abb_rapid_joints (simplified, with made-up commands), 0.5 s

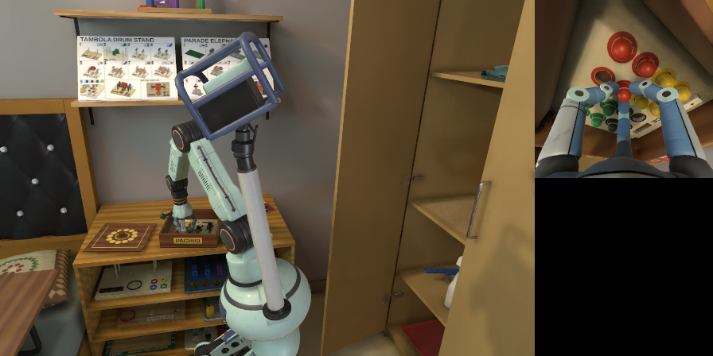R joints 61 25 114 6 36 29, 165 -407 28, -9 -5 -99, -8 -100 6, 18, tips 0 -16 146, 14 9 146, -15 9 146. Torso joints 169. Base. Camera 86 1085 858, -18 -91 -36, -98 19 1
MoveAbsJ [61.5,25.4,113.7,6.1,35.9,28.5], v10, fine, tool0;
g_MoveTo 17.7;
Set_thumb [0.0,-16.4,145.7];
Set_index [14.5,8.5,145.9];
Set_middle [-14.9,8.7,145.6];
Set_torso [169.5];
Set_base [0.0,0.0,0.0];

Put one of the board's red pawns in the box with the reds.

MoveAbsJ [61.4,25.6,113.8,6.1,35.6,28.5], v10, fine, tool0;
g_MoveTo 27.9;
Set_thumb [0.0,-21.7,145.6];
Set_index [18.8,10.9,145.8];
Set_middle [-19.6,11.0,145.8];
Set_base [0.1,0.0,0.0];
